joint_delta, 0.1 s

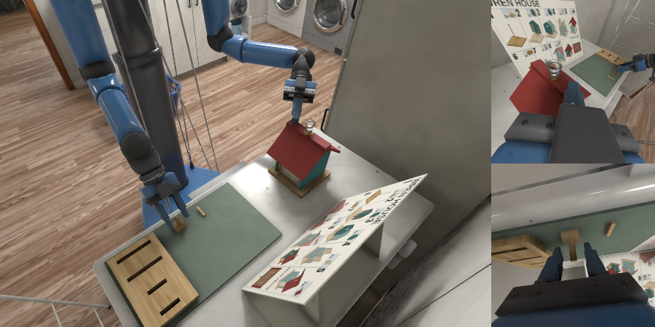R joints 13 -16 100 8 -45 -12, 467 -280 901, 64 -4 -77, 7 100 0, 42. L joints 17 -2 99 67 -76 -78, 525 143 1053, 53 -77 -36, -83 -56 -1, 0. Torso joints 833. Base. Camera 903 -462 1605, -47 49 -74, 71 71 2

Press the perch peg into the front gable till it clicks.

R498505493498502502500 L497502492489500502500 B500500500
